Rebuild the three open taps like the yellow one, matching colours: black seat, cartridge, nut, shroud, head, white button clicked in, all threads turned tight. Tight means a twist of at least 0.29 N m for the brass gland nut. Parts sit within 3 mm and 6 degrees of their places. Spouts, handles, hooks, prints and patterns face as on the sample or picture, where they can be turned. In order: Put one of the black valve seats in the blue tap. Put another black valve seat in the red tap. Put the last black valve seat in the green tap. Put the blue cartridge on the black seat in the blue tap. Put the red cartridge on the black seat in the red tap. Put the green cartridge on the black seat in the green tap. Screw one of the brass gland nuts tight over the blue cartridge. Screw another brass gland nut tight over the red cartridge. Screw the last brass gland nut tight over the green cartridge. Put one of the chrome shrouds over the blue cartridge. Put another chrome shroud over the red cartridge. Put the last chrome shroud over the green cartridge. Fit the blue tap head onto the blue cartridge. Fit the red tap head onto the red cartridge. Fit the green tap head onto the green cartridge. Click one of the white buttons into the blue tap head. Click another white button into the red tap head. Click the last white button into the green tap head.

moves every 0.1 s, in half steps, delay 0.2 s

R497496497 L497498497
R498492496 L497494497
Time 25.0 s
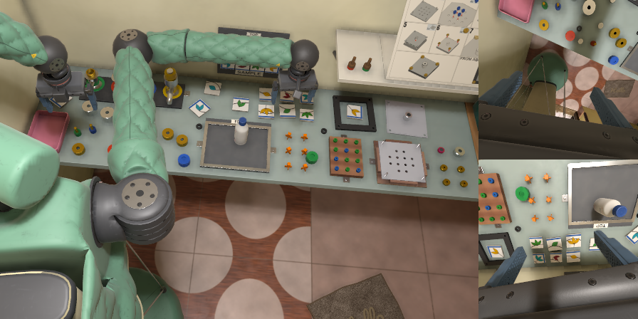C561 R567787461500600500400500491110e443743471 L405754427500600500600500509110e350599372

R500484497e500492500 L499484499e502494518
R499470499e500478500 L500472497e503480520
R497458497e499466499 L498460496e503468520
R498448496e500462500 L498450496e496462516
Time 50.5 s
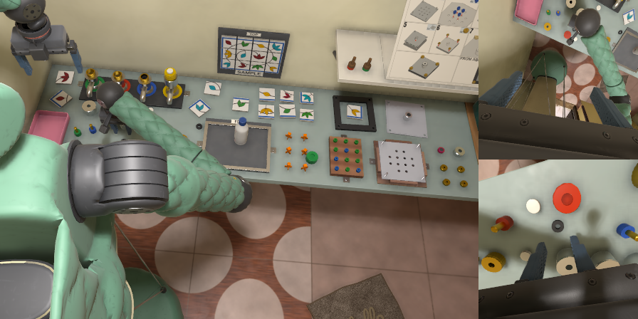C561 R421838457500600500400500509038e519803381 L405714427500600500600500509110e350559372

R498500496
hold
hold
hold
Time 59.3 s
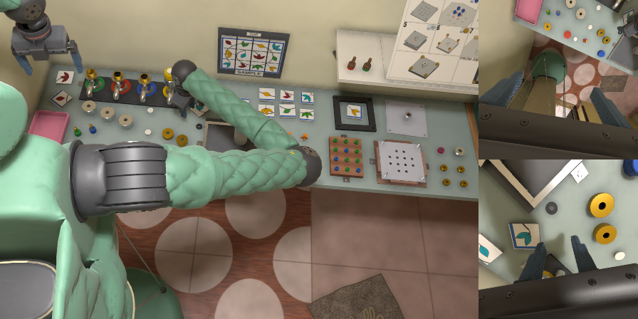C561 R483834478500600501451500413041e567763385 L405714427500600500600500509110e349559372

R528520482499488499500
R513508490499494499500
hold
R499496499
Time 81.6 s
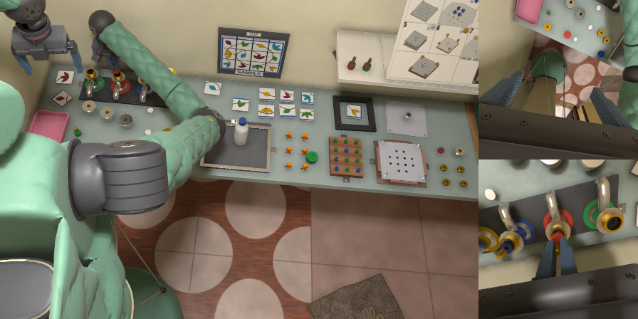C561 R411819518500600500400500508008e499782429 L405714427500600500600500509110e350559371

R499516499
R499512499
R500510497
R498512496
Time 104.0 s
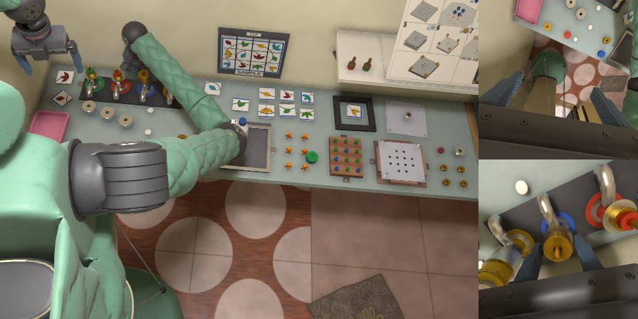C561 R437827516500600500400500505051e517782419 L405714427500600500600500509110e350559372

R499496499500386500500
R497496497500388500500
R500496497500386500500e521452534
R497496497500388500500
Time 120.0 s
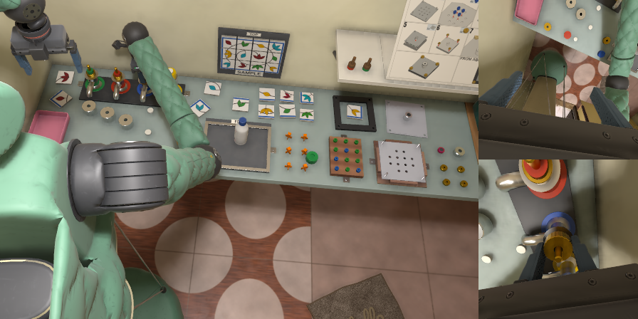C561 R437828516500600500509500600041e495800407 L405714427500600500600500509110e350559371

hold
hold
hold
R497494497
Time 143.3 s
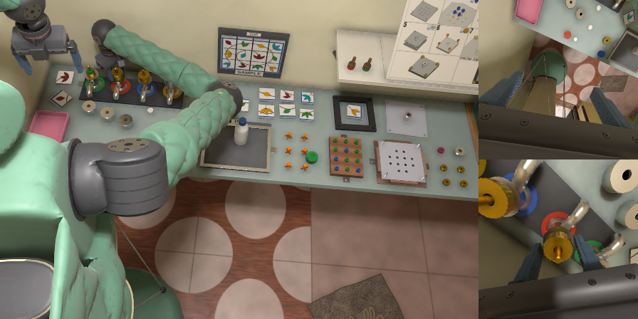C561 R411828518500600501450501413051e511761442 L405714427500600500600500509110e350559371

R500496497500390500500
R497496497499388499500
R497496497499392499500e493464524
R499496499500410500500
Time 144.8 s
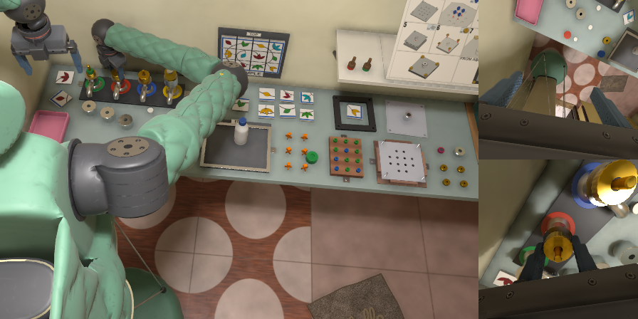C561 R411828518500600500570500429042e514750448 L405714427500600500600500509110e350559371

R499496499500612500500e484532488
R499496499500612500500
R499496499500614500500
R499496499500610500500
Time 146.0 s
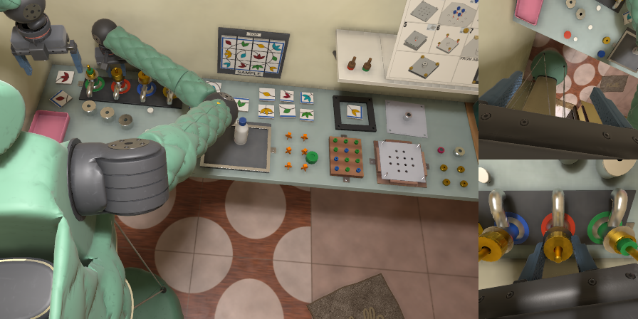C561 R411828518500600500400500506042e506773434 L405714427500600500600500509110e350559371

R499496499501612499500e461540477
R497496497500612500500
R497496497500612500500
R497496497500614500500e450538474
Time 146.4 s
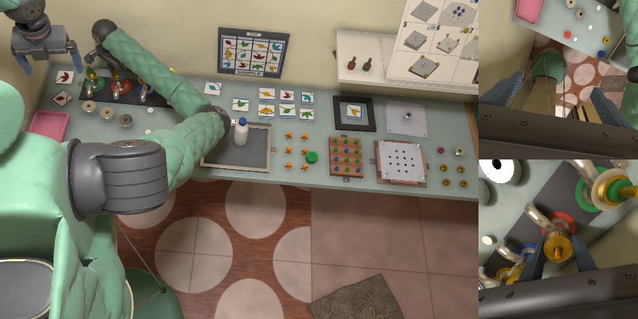C561 R411828518500600500443500582042e500782428 L405714427500600500600500509110e350559371

R497496497500606500500
R497496497500592500500
R499496499500568500510
R499496499500488500509
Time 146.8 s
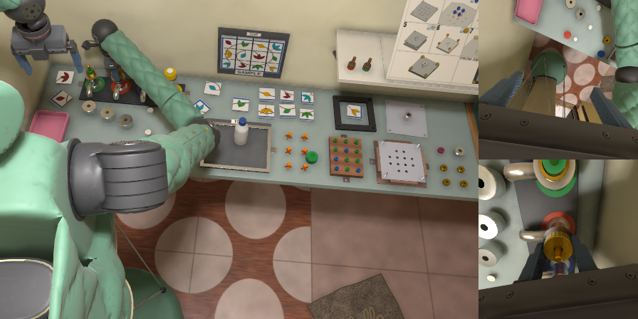C561 R412828518500600500508500600042e491790422 L405714427500600500600500509110e351559372

hold
hold
hold
hold
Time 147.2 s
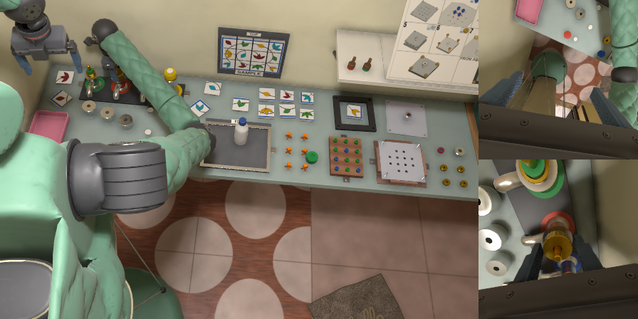C561 R412828519500600500509500600051e491790422 L405714427500600500600500509110e351559372

hold
R498496496500496500500
R498496496500472500500
R500498497500450500500e519474524
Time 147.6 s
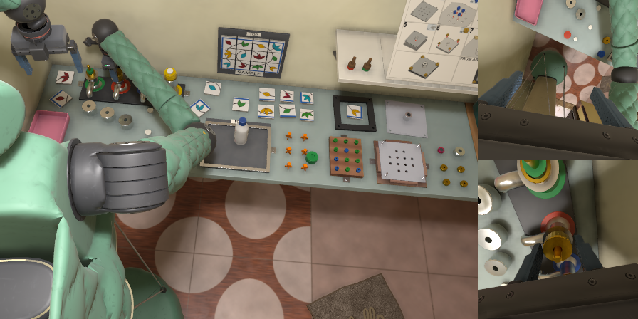C561 R411828518500600500508500600051e491790422 L405714427500600500600500509110e350559372

R500496500500448500500
R499496499500460500484
R497498497500478500500
R497496497
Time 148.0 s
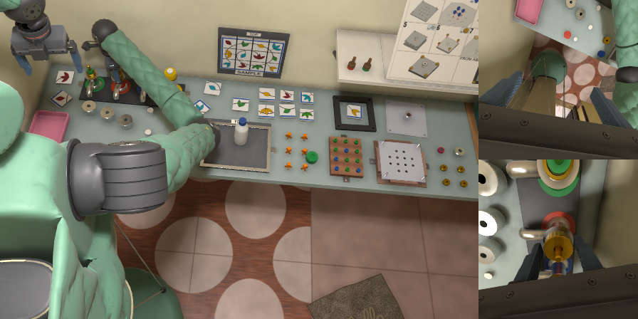C561 R412828518500600500476500597049e496786425 L405714427500600500600500509110e351558372

hold
hold
R497496497500500500491
hold
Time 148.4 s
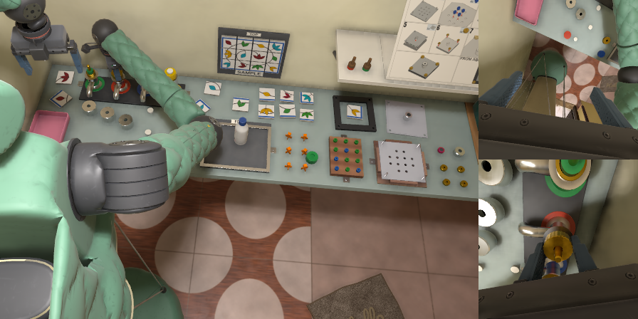C561 R412828518500600500472500596041e496786425 L405714427500600500600500509110e350558372

hold
R497496497500516500500
R497496497501530501500
R497496497501528501500
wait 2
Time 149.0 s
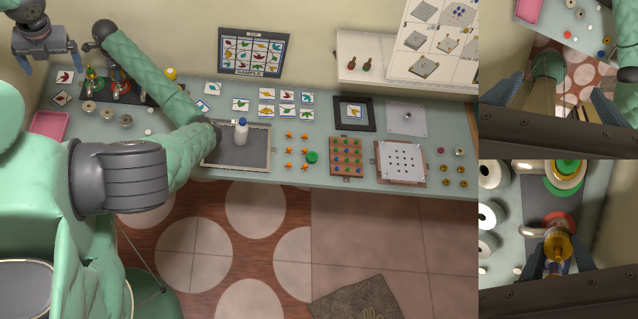C561 R412828518500600500482500598041e495787424 L405714427500600500600500509110e350558372

R499496499500500500500
hold
hold
hold
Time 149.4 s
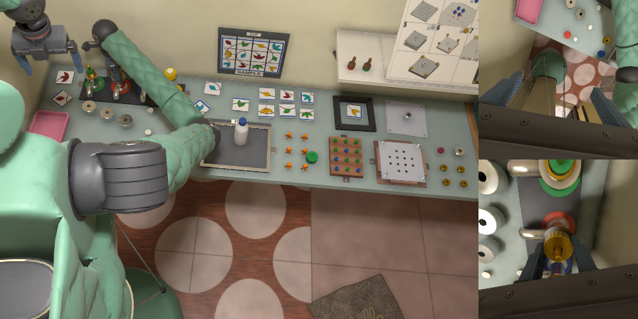C561 R412828518500600500483500599041e495787424 L405714427500600500600500509110e350558372

R499496499500500500500
hold
hold
hold
R499496499500500500514
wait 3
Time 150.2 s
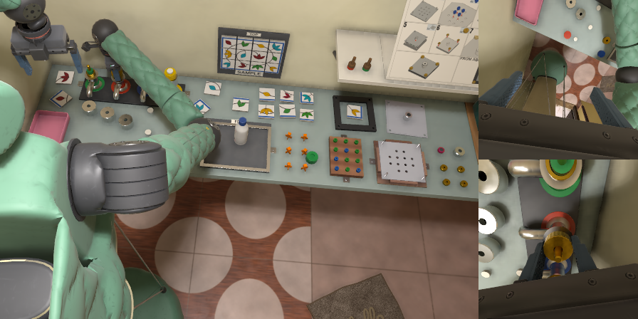C561 R412828519500600500482500598055e495787424 L405714427500600500600500509110e350558372

hold
R498488496500502500500
R498476496500500500500
R500456497500488500500
R501440496500472500500
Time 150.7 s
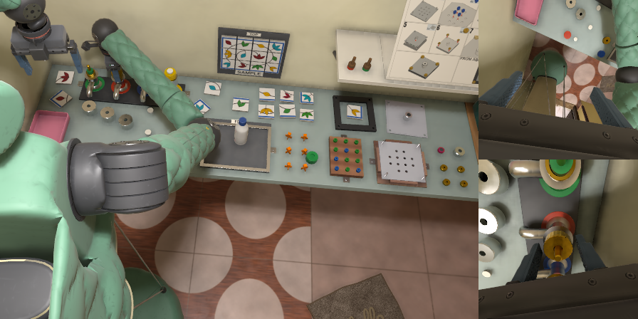C561 R412825518500600500482500598055e495787424 L405714427500600500600500509110e351558372

R510442487500460500500
R521456476500448500500
R540474458500440500500e568474499
R557486441500434500500e589474485
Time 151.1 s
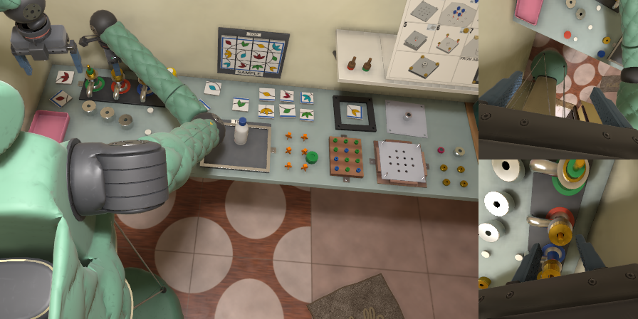C561 R414816516500600500457500590055e501783427 L405714427500600500600500509110e351558372

R571496429500426500500
R575500422500420500503
R576506423500418500500
R573514423499414499500
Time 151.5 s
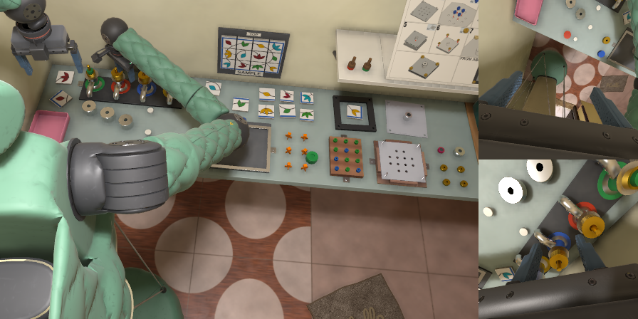C561 R428815503500600501418499557055e522777421 L405714427500600500600500509110e351558372

R572522425499414499500
R571526426499414499500
R572528425499414499500e591450457
R573528426500416500503e590446456
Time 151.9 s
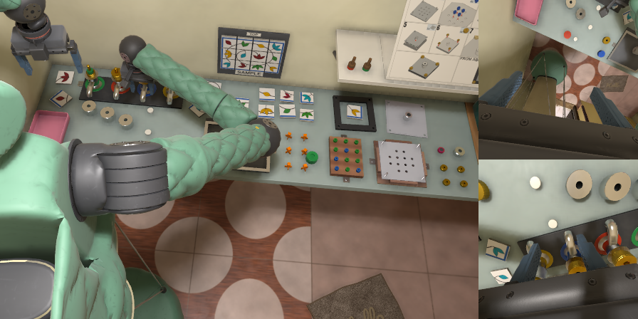C561 R443820487500600501400500499058e543769412 L405714427500600500600500509110e350558372

R573528426499420501500
R571530426497426500500
R569536428499430499500
R564546434500438500500
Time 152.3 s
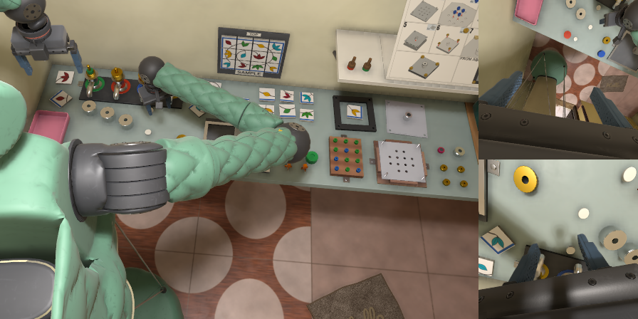C561 R459826472500600500417500444061e562758401 L405714427500600500600500509110e350559372

R557546441500446500500
R547542451500454500500
R533530463500466500500
R525522474500478500500
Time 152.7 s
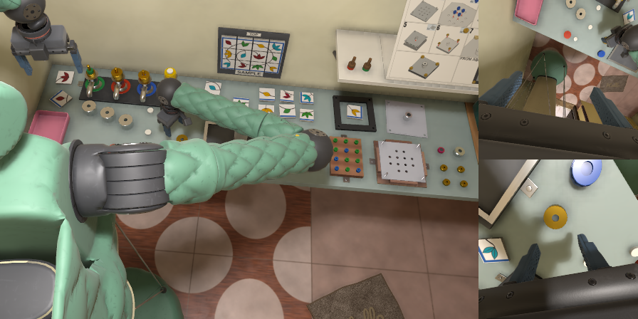C561 R471836460500600500446500416061e572751392 L405714427500600500600500509110e350559372

R511510486500488500500
R504502493
hold
hold
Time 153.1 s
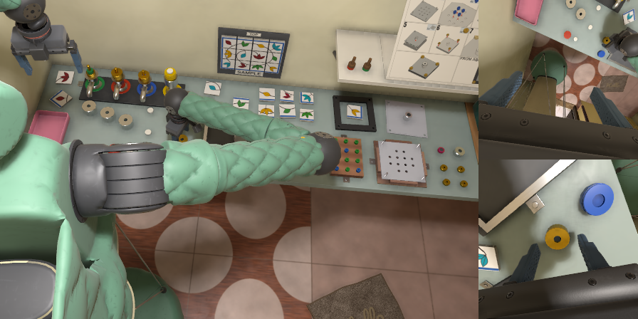C561 R474839457500600500456500410061e574748389 L405714427500600500600500509110e350559372

R499508499
R500520500
R501528499
R500528500
R499524499
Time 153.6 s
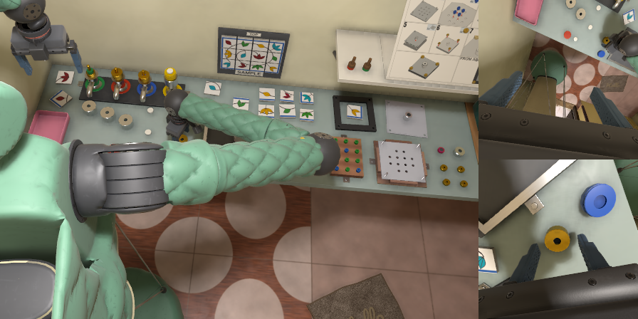C561 R474842457500600500456500410061e573750389 L405714427500600500600500509110e350559372

R497514497
hold
R497500497
R499498499500500500474
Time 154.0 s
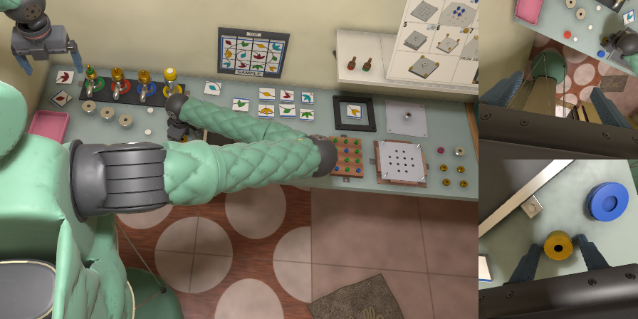C561 R474847457500600500456500410061e572752389 L405714427500600500600500509110e350559372

hold
hold
hold
hold
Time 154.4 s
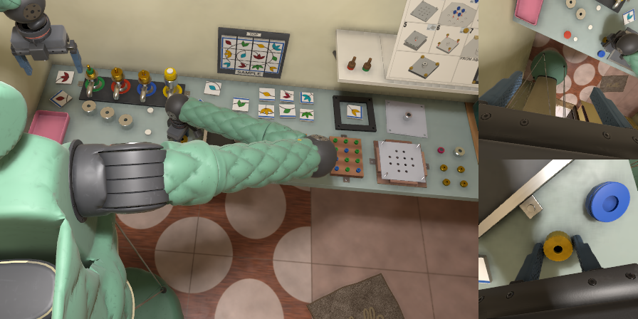C561 R475847457499600500456500410042e572752389 L405714427500600500600500509110e350559372

hold
R497482497501498499490
R494466500501494499500
R483446509500490500500
R471428519500486500500
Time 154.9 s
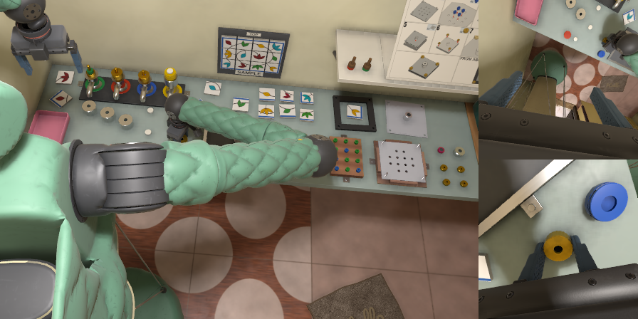C561 R474844457500600501457500410042e573751389 L405714427500600500600500509110e350559372

R457418528500480500500e483490544
R447422535499476499500e474494556
R434436542499472499500
R425456550500468500500
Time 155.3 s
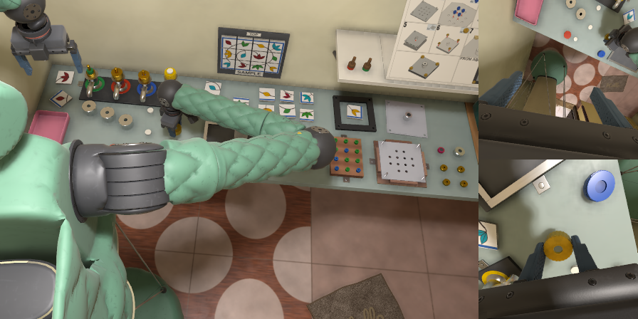C561 R465828464500600500472500404042e570749397 L405714427500600500600500509110e350559372

R418470554500466500500
R414474558500464500500
R412476560501462499500
R411476561503460500500
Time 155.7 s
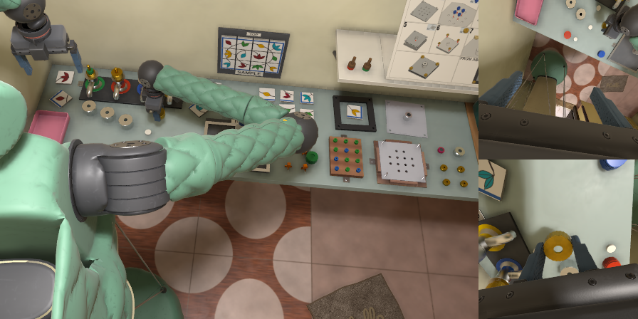C561 R450823474500600499494499400042e558753411 L405714427500600500600500509110e350559372

R409476560501458501500
R409476560500458500500
R414478558500460500500
R411476558500460500500
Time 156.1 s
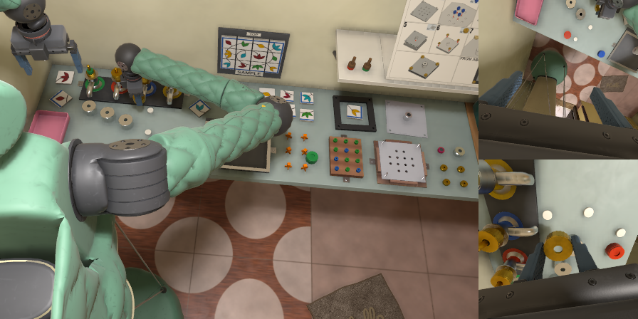C561 R432819487500600500523500403042e542755427 L405714427500600500600500509110e350558372

R412476560501462501500
R411476561503462500500
R411480561503464500500
R412482557500468500500
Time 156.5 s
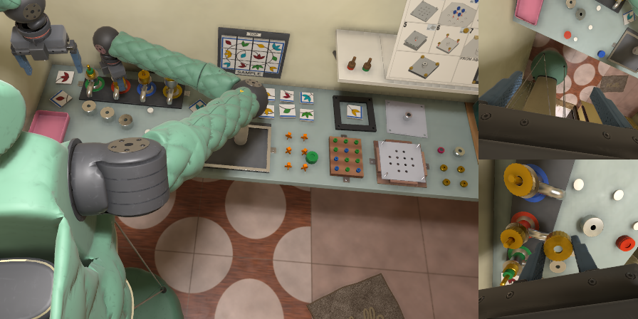C561 R414815501500600500550500413042e524754440 L405714427500600500600500509110e350558372

R414482558500472500500
R415482557501474501500
R425492550503478500500e412482540
R440500539503482500500
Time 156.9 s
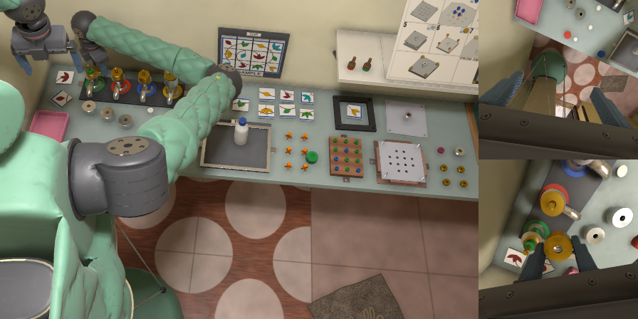C561 R396812513500600500567500426042e505751451 L405714427500600500600500509110e350558371

R458504526500488500500
R475508515500492500500
R486506506
hold
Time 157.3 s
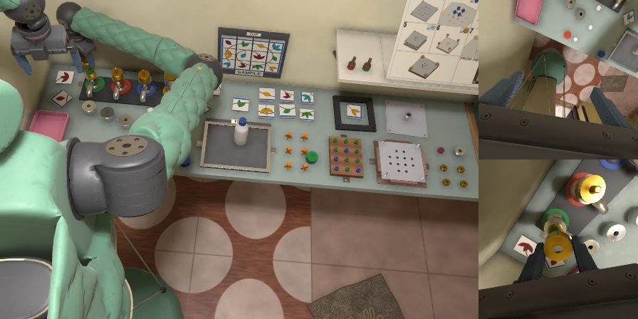C561 R386814520500600500575500434042e494749455 L405714427500600500600500509110e351558372

hold
hold
hold
R499508499
R500520497
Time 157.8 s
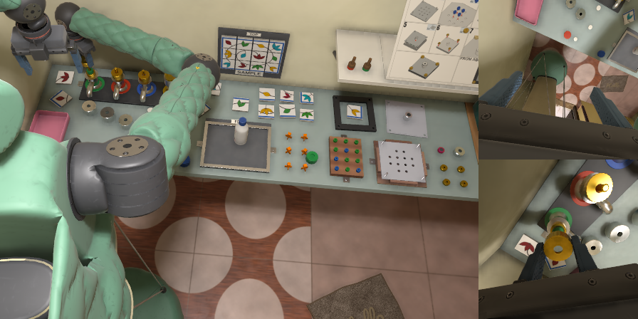C561 R386814520500600500575500433042e493749455 L405714427500600500600500509110e351558372

R500528497
R498528496
R497524497
R499520499
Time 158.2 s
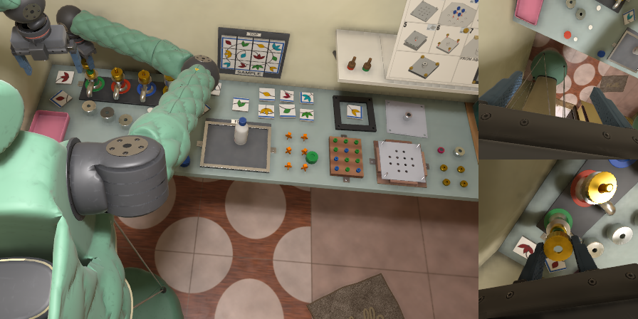C561 R386819521500600500575500433042e493751454 L405714427500600500600500509110e351558372

R499520499
R499522499
R497520497
R497516497
